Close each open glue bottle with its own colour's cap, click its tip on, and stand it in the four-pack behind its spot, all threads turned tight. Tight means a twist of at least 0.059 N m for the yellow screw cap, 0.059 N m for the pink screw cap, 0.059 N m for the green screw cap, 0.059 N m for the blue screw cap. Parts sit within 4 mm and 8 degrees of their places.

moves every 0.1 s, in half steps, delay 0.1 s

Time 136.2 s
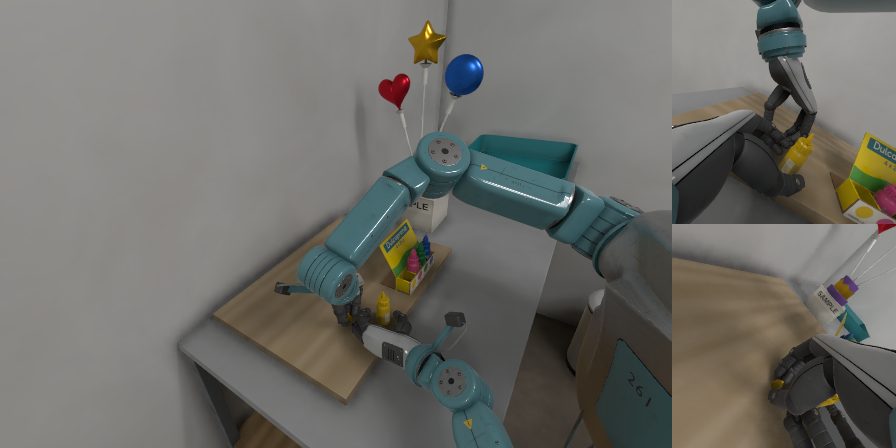C530 R499626372500600500538500592018t516531623i523565625m507564625e542555390 L516624369508532594600500492044t515483624i521424626m504424625e550614251

Rt500501501m500496501 Lt500504500i500496499m500495500
Rt500501501i500497501
Rt500501501i500497501m500497501 Li500497500
Rt500504500i500496500m500494500
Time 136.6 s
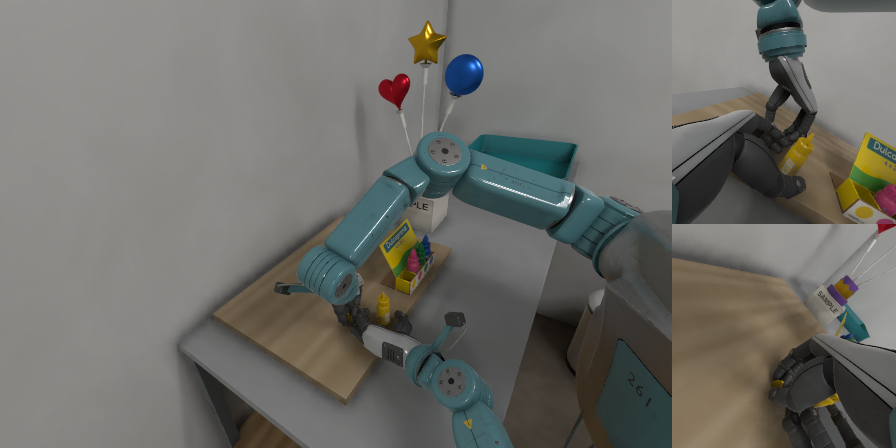C530 R499626372500600500538500592013t515533624i523562626m507560626e542555390 L516624369508532594600500492051t515486624i521421625m504420625e550614251

Rt500504500i500494500m500494500
Rt500504500i500494500m500494500
Rt499499500i500494500m500500499
Rt500502499i500498499m500497498
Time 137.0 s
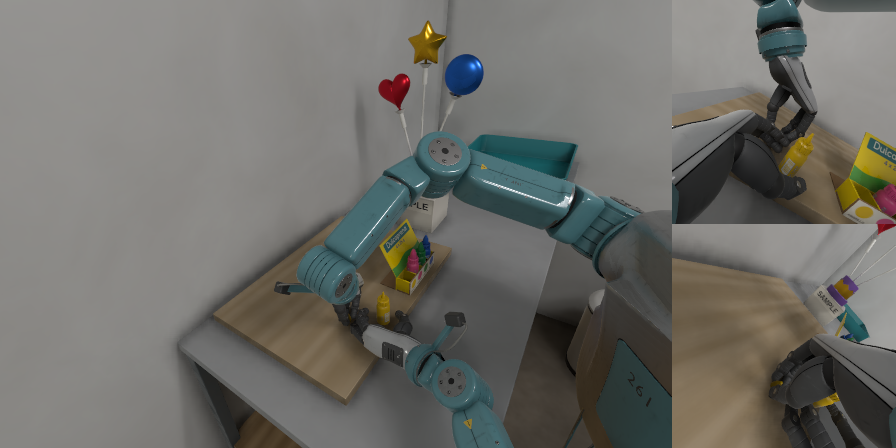C530 R499626372500600500538500592006t516535625i524556626m507556627e542555390 L516624369508532594600500492052t515486624i521420626m504420625e550614251

Rt500507498i500498499m500496498
Rt501511497m499495498
R500480500i499498499
R500440500i499496499
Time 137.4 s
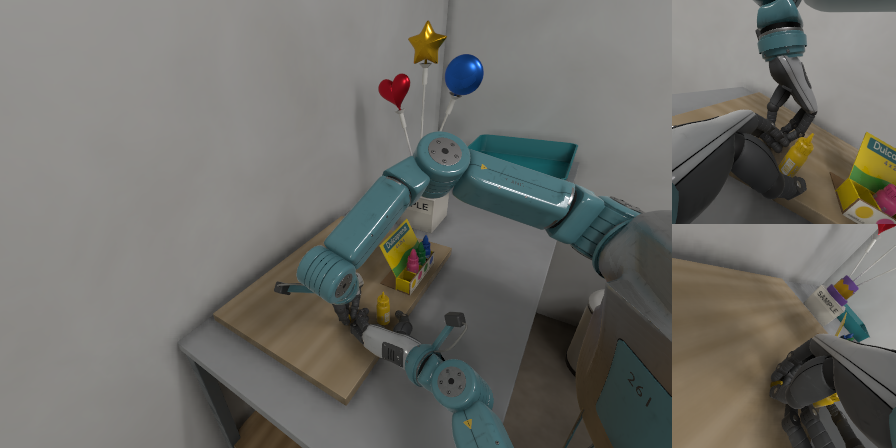C530 R499626372500600500538500592003t515537624i524556626m506554625e542555390 L516624369508532594600500492052t515486624i521420626m504420625e550614251

R518412498502488499500t501506498i498494498m500497499e526450509
R547408495502470499500e545432527
R572428492500456500500
R585458490500452500500t501508497
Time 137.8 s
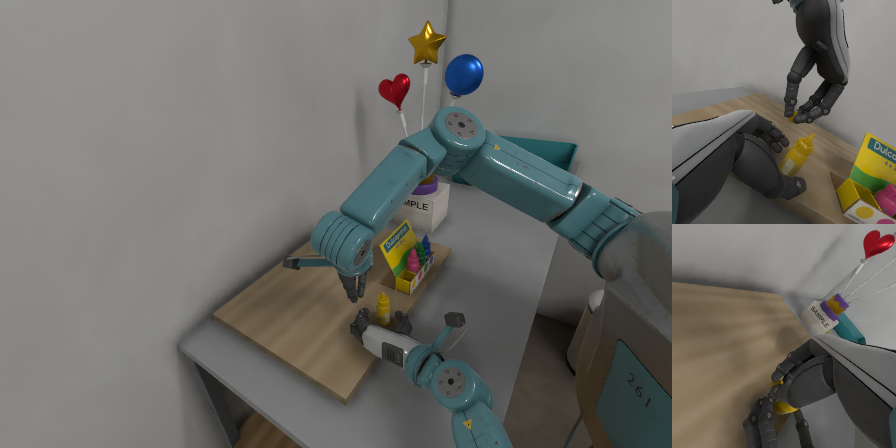C530 R505608371500600500525500597002t515538624i524555626m506553625e548545393 L516624369508532594600500492052t515486624i521420626m504420625e550614251

R568484493502462499500t502510497i499494497
R534498496501482497500i499493497m500497499
R506502498499494498500
R500500500t501508498i498494498m500498499
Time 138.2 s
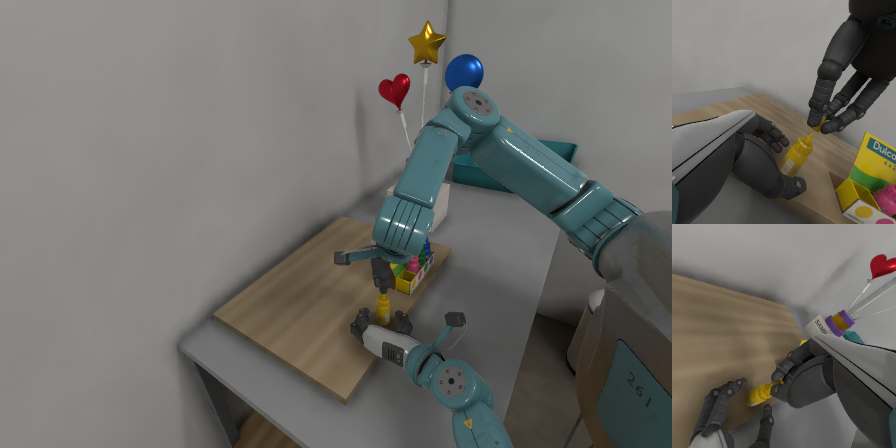C530 R516605370500600501503499600001t515538624i524555625m506553625e556539401 L516624369508532594600500492052t515486624i521420626m504420625e550614251

Rt501506498i498495498
R500500500
R500504500501502497500t501508497i499494498
R501506502504502492500
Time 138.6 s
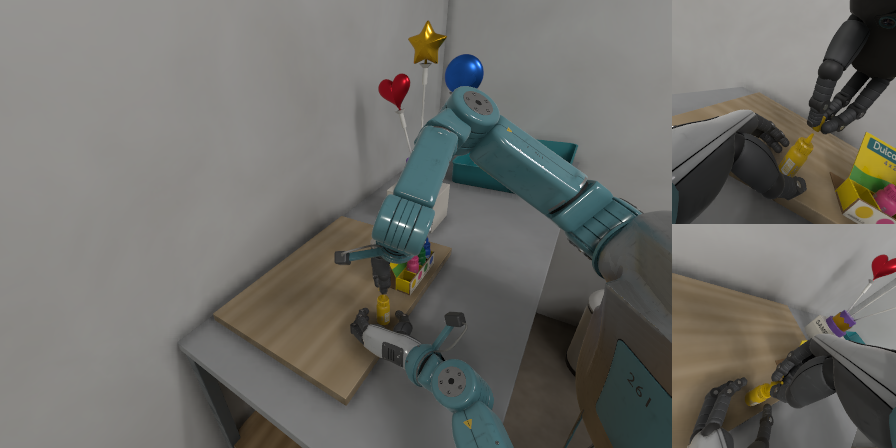C530 R516605370500600500502500600002t515538624i524555625m506553625e556539401 L516624369508532594600500492052t515486624i521420626m504420625e550614251

R501512502504500492500
R502518499
R500518500t502508498
R500516500i498494498
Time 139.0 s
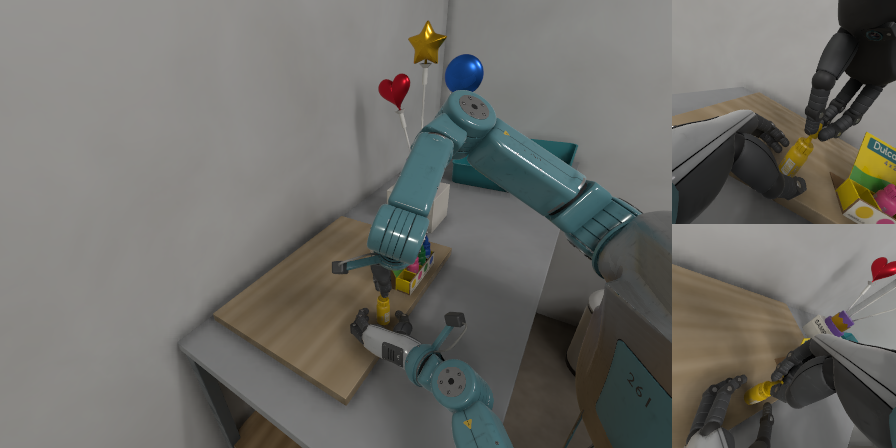C530 R517608371504600502503498600001t515538624i524555625m506553625e554540400 L516624369508532594600500492052t515486624i521420626m504420625e550614251

R500514500
R500516500
R500518500t502510496i498492497
R500520500t502512496m500497499
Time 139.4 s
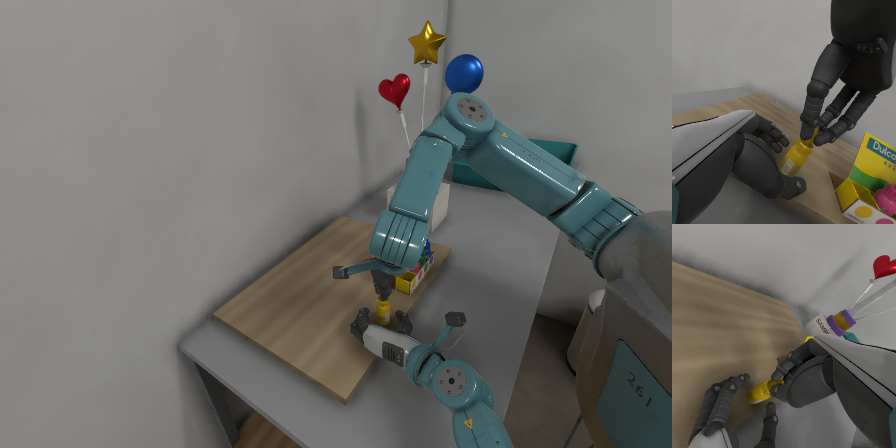C530 R517610371503600503503497600001t515538624i524555625m506553625e554541400 L516624369508532594600500492052t515486624i521420626m504420625e550614251

R500520500
Ri498491497
hold
hold
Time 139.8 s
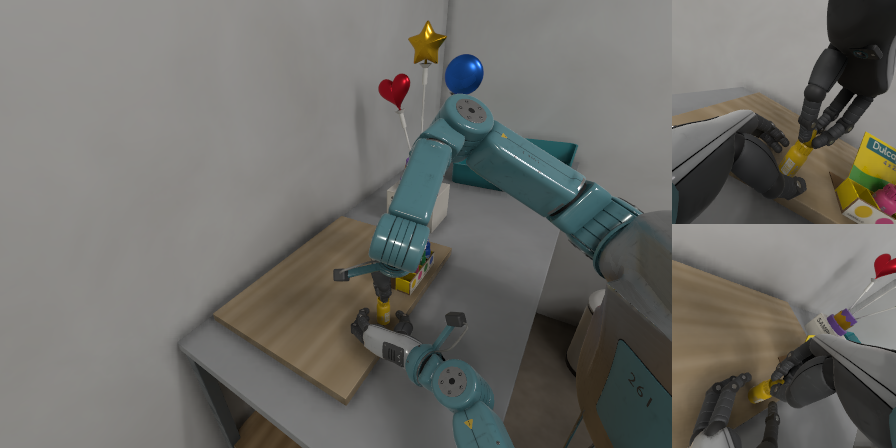C530 R517611371503600503503497600001t516538624i524555625m506553624e553542400 L516624369508532594600500492052t515486624i521420626m504420625e550614251

R500504500t502510497i498493497m500498500
R500494500
R500484500t501508497
R500474500m500498499e512482499
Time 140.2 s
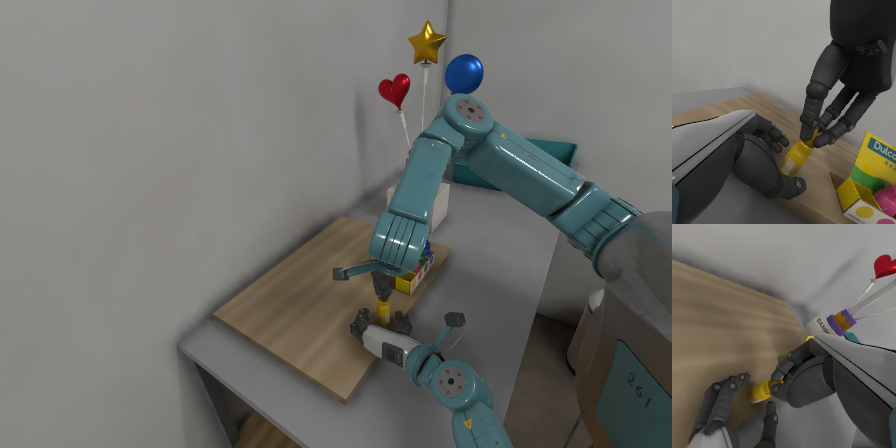C530 R517610371504600502503497600001t516539624i524555625m506553625e553542400 L516624369508532594600500492052t515486624i521420626m504420625e550614251

R500470500t501505498i498495498m500499499
R500472500t501505499
R500484500m500499500
hold
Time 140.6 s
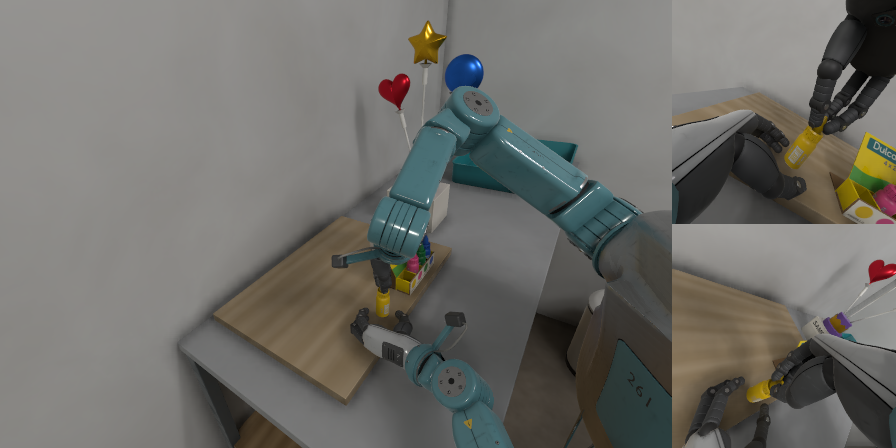C530 R517604371504600502503498600002t515537624i524555625m506553625e555539400 L516624369508532594600500492052t515486624i521420626m504420625e550614251

hold
hold
R513482520499488498500
R529466543498476497500
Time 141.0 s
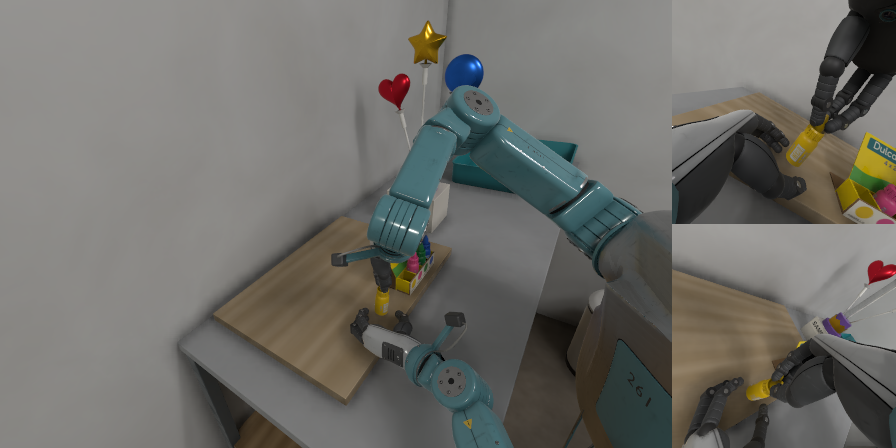C530 R517604371504600502502498600002t515538624i524555625m506553626e556539400 L516624369508532594600500492052t515486624i521420626m504420625e550614251

R549472573498462497500
R562488591498454494500t501507498
R560498588498460494500i499494498
R550500570499470496500t502508497e571560587
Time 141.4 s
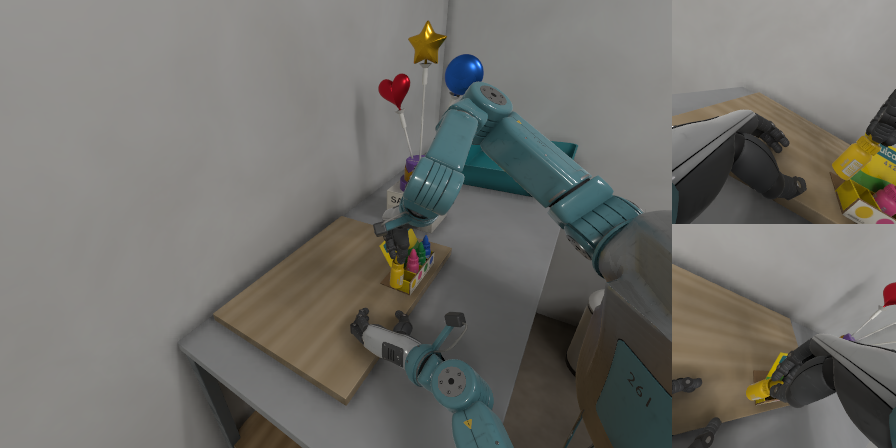C530 R528599387507600502473500596002t515538624i524555625m506553626e569540418 L516624369508532594600500492052t515486624i521420626m504420625e550614251

R529500539501482497500e539546551
R509500513m500498499
Rt501505498m500499499
Rt501504499i498495498
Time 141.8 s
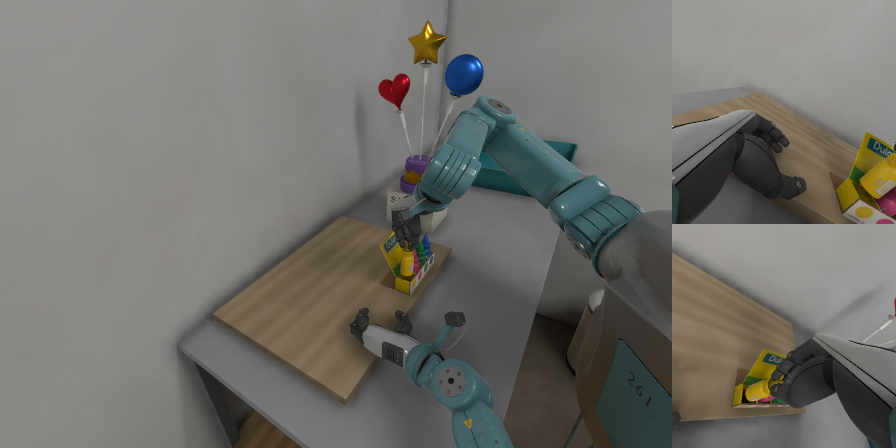C530 R533599394508600502463501593001t516538624i524556625m506553626e579549430 L516624369508532594600500492052t515486624i521420626m504420625e550614251

hold
hold
R500506500503500498500
R500512500508500497500
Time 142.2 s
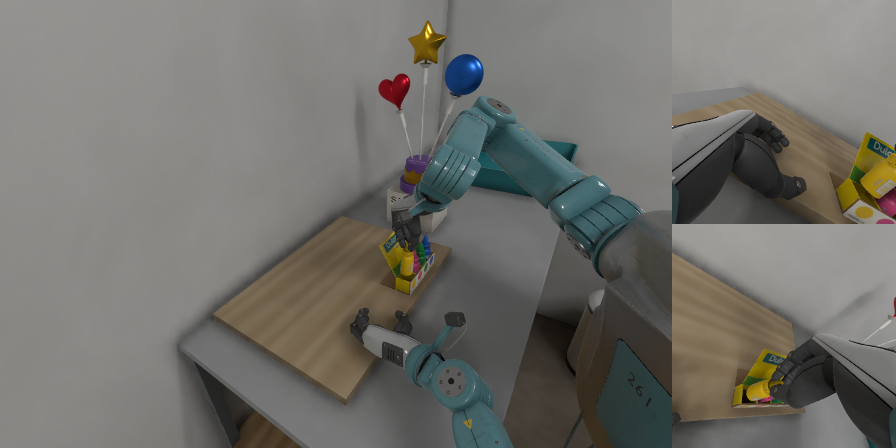C530 R533599394508600503463501593002t516537624i524555625m506553625e579549430 L516624369508532594600500492052t515486624i521420626m504420625e550614251

R499518498
R500524500
R500532500
R500534500
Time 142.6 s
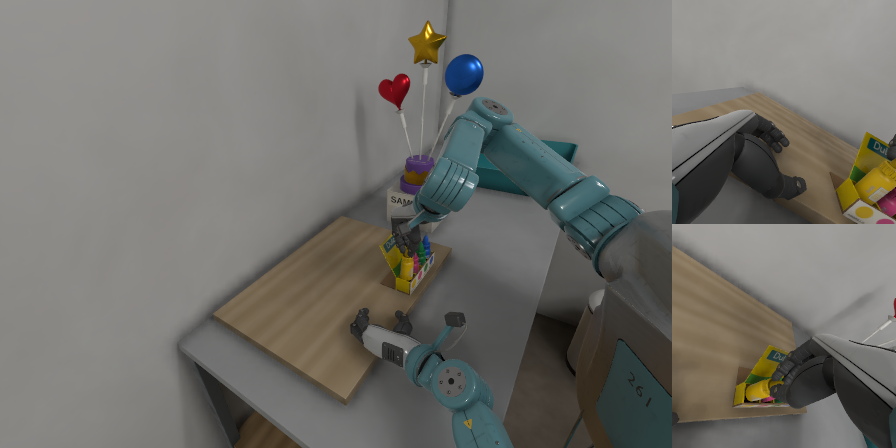C530 R533603394509599506463498593002t516537624i524555625m506553625e577549429 L516624369508532594600500492052t515486624i521420626m504420625e550614251

R500530500
R500522500
R500512500
hold
